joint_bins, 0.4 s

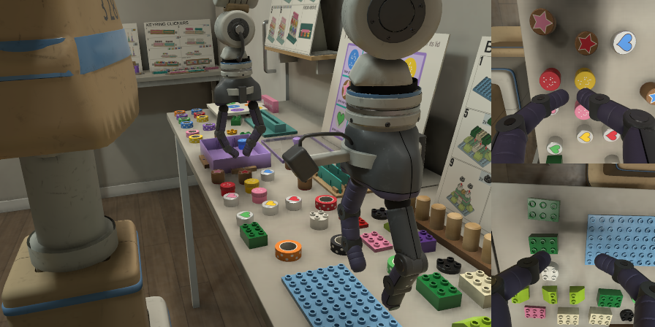R joints 108 51 -124 123 -67 -2 69, 313 -331 118, 0 0 -100, 0 100 0, 43, tips 0 -30 146, 0 29 146. L joints 94 23 -111 116 -71 -5 4, 316 184 90, 0 1 -100, 100 4 0, 7, tips 0 12 146, 0 -12 147. Torso joints 592. Base. Camera 111 -656 363, 23 91 -33, 96 -26 -5

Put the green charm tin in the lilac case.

127 128 130 128 127 128 128 87 128 128 128 128 128 128 128 60 133 103 129 137 234 14 128 128 128 128 128 128 128 128 128 128
